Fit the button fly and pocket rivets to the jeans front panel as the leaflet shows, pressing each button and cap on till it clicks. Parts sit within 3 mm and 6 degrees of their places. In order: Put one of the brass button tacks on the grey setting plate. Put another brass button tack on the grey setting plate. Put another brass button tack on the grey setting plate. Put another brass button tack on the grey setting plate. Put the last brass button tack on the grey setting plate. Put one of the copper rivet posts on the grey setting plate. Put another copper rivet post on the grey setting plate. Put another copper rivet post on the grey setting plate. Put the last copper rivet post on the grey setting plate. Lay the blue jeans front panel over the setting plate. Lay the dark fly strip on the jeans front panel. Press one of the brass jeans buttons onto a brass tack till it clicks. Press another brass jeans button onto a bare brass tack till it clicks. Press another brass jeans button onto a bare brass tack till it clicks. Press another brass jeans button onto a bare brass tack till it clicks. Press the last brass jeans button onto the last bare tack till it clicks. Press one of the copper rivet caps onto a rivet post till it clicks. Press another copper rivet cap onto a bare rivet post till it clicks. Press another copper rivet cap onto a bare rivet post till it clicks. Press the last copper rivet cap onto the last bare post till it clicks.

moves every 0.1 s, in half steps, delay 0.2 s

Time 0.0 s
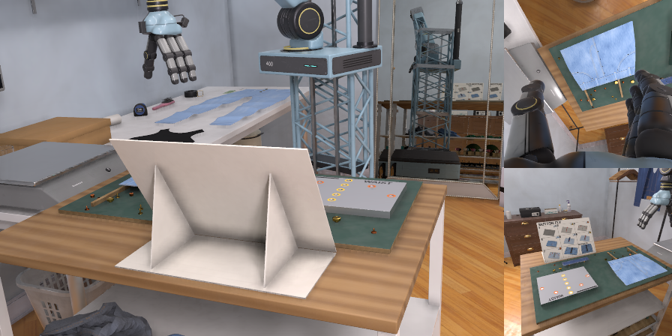C517 R434550663500600500567500426152t500408676i530590678m500590678r470590678e479424753

hold
Ri500503499r500503499
Ri500513494r500513494
Ri500520490r500520490
Ri500527483r500527483
Ri500521485r500521485
Ri500513490r500513490
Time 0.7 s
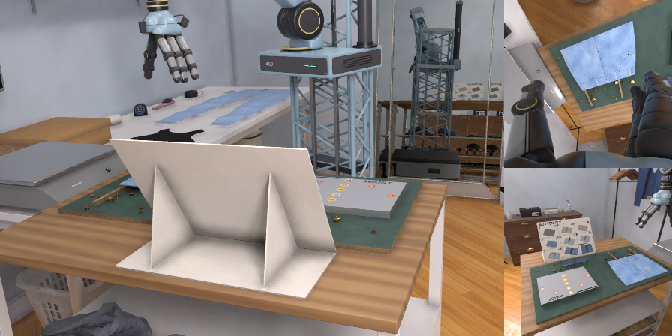C517 R434550663500600500567500426152t500407676i530611668m500590678r470611668e479424753

Ri500507494r500507494
hold
hold
R500514500t500504500m500497500
R500538500t500507500m500493500
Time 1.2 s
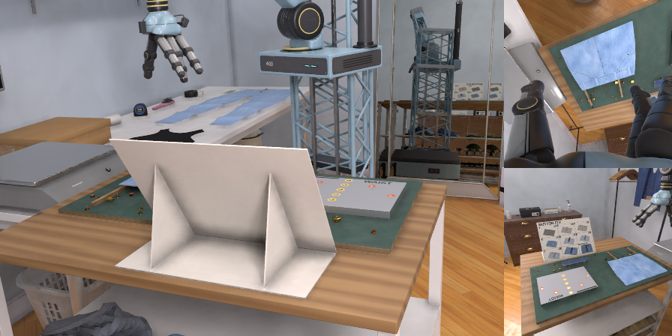C517 R434550663500600500567500426152t500407676i530624657m500590678r470624657e479424753

R500542500t500510500m500490500
R500524500t500510499m500490499
Rt500509499m500490499
Rt500508500m500490500
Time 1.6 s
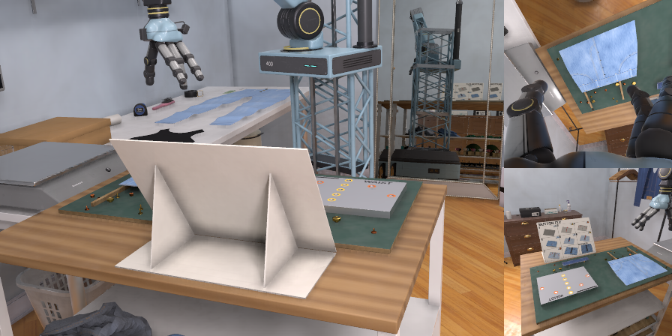C517 R434556662500600501567500426141t500416676i530625657m500581679r470625657e477426752

Rt500507500m500490500
Rt500506500m500490500
Rt500507500m500489500 B504500506
Rt500507500m500489500 B512500519
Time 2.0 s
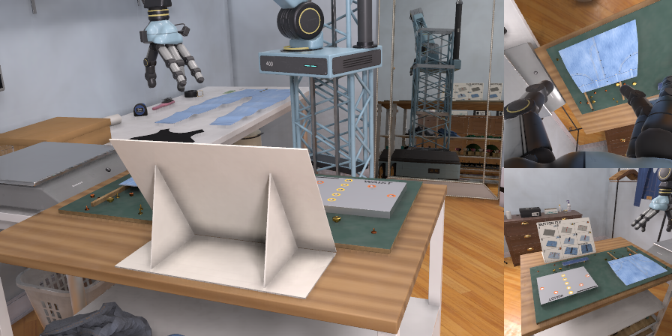C517 R434556662500600500567500426118t500426676i530625657m500568678r470625657e477426752

Rt500508499m500489500 B522501535
R501502496t500509500m500489500 B530501549
R504500496t500509500m500489497 B536502559
Rt500509500m500489492 B540502566
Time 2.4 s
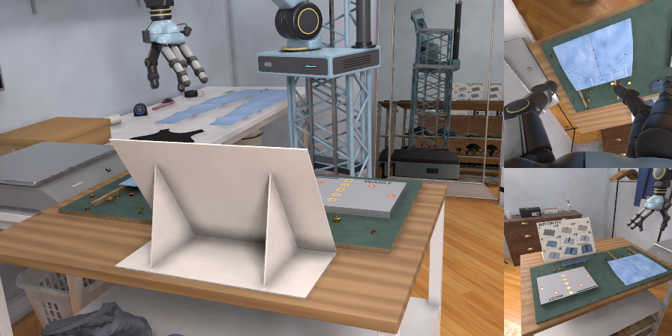C517 R440556650500600500572500431096t500434676i530625657m500554678r470625657e476426739

R503500497t500509500m500489488 B542503568
Rt500509500m500490486 B541503566
Rt500509499m500490490 B536502558
Rt500510494m500490495 B529501546
